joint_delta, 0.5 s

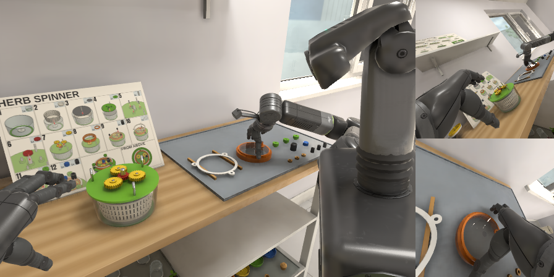R joints 131 108 -105 131 54 -105 82, 319 -529 26, 0 0 -100, 37 -93 0, 96, tips 15 -36 106, 21 130 107, 4 130 108, -12 131 105, -31 125 83. L joints 122 65 -109 98 5 48 91, 503 157 181, 15 -75 -64, -12 63 -76, 96, tips 15 12 123, 21 -106 124, 4 -106 125, -13 -107 122, -28 -104 102. Torso joints 170. Base. Camera 182 385 467, 30 -86 -40, -94 -34 2

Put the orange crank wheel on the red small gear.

R489505488503489517510500t500500500i500500500m500500500r500500500l500500500 B500500500
